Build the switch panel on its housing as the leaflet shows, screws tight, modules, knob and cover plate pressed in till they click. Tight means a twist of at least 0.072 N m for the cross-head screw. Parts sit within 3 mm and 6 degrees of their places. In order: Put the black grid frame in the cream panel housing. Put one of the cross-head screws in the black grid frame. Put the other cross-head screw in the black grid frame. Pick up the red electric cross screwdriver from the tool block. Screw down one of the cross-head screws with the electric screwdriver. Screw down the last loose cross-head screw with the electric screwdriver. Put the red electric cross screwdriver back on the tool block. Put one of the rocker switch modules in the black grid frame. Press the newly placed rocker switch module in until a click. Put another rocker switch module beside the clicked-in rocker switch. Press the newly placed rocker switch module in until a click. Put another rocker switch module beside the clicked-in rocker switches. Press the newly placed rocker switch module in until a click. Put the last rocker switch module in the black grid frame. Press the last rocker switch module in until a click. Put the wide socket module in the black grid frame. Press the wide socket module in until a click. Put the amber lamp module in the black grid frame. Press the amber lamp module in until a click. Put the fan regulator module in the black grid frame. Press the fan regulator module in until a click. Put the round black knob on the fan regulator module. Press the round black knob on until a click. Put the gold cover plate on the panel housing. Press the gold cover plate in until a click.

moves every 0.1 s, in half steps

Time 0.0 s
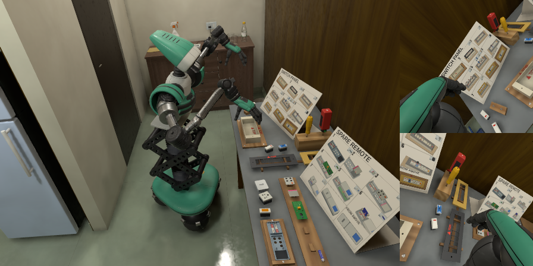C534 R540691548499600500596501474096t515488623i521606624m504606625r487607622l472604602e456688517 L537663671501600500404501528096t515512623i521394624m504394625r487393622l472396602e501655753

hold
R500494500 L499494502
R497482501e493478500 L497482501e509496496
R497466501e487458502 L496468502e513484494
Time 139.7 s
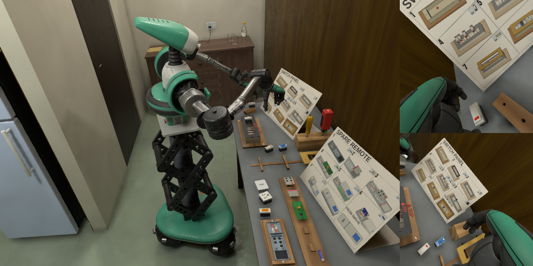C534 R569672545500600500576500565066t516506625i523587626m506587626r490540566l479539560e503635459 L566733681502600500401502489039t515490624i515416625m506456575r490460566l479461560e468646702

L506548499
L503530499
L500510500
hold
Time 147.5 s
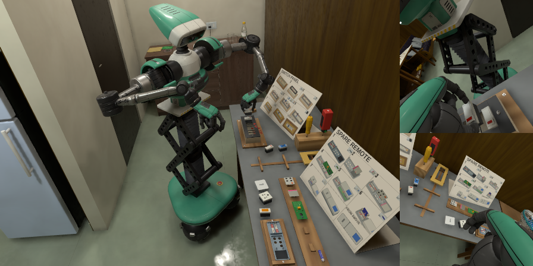C534 R495672509500600500596500470066t516506625i523587626m506587626r490540566l479539560e388635516 L550717618498600500600502506025t516481624i516427625m506455563r490458556l478458551e566642694

B500509474
B500505483
hold
hold
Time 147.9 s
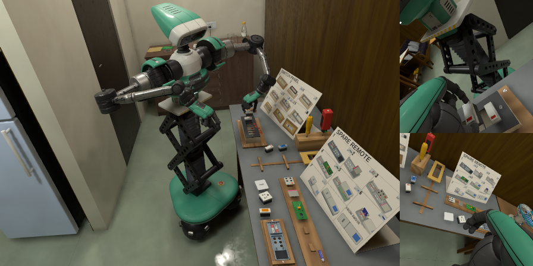C534 R491672509500600500594500466066t516506625i523587626m506587626r490540566l479539560e384635522 L551716615498600500600502501025t516481624i516427625m506455563r490458556l478458551e571642690

hold
hold
hold
L501512503
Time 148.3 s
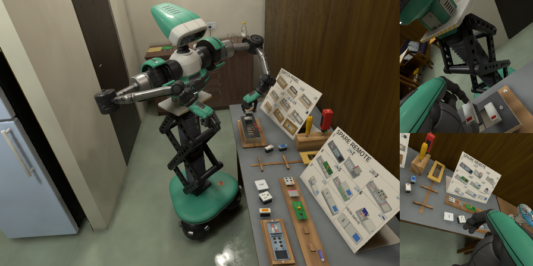C534 R491672509500600500594500466066t516506625i523587626m506587626r490540566l479539560e384635522 L551717615498600500600502501025t516481624i516427625m506455563r490458556l478458551e571642690

L500526504
L498532503
L498528503
L501516503
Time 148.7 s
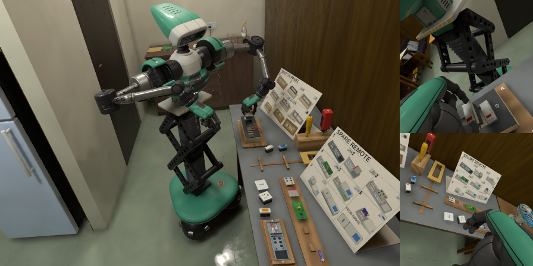C534 R491672509500600500594500467066t516506625i523587626m506587626r490540566l479539560e384635522 L551723616498600500600502501025t516481624i516427625m506455563r490458556l478458551e572643689

Lt504471492r500499500
hold
hold
hold
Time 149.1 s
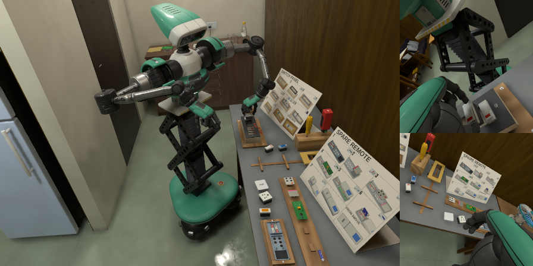C534 R491672509500600500594500467066t516506625i523587626m506587626r490540566l479539560e384635522 L551723616498600500600502501025t517481624i516428625m506455563r490457556l478458551e571644690

hold
L498500499
hold
L498500499
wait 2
L497502501496502500500
L496506502493504500500
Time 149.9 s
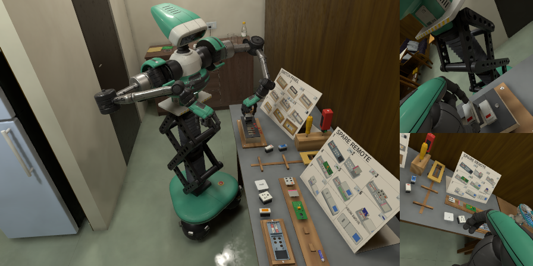C534 R491672509500600500594500467066t516506625i523587626m506587626r490540566l479539560e384635522 L551723616498600499600502501025t517481624i516428625m506455563r490457556l478458551e571644690

L498512503493504500500
L502516501
L500518500500500500500
L500518500t501471492
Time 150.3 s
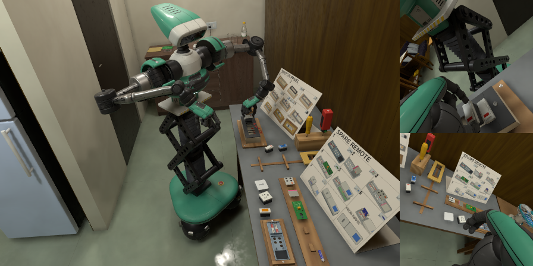C534 R491672509500600500594500467066t516506625i523587626m506587626r490540566l479539560e384635522 L550726616498600496600502499025t517481624i516428625m506455563r490457556l478458551e571645690

L500518500
L500516500
L500514500
L499512502
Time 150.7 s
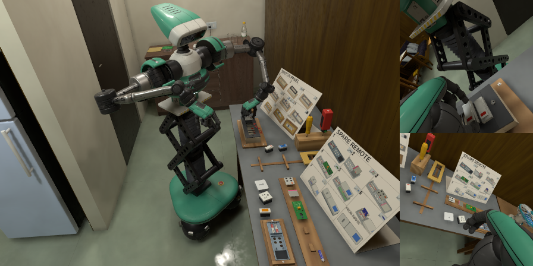C534 R491672509500600500594500467066t516506625i523587626m506587626r490540566l479539560e384635522 L550729616498600496600502499025t517481624i516428625m506455563r490457556l478458551e572646689

L499510502
L500506500
hold
L500502500
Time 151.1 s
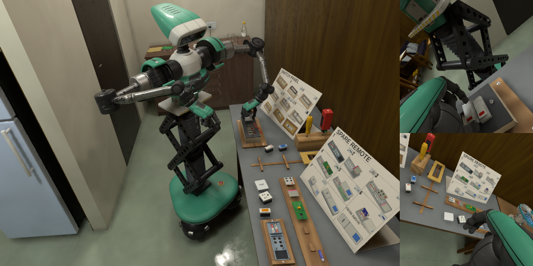C534 R491672509500600500594500467066t516506625i523587626m506587626r490540566l479539560e384635522 L550730616498600496600502499025t517481624i516427625m506455563r490457556l478458551e572646688

hold
L500504500
L500506500t501478495i502522494
L500506500t500492499i500508499
